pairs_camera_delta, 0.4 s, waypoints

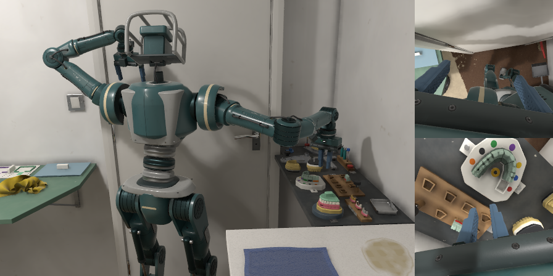R 480 109 1481, 3 96 29, -75 -18 64, 21. L -344 -271 1647, 8 82 57, 93 14 -33, 110. Base. Camera 632, -3 -96 -29

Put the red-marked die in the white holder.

R: position x=+75 y=+2 z=-9 rotation rx=-1.1 ry=-33.0 rz=-10.7 grip=+3 | L: position x=+0 y=+0 z=+0 | base forward=+0 left=+0 turn_left=+0.0
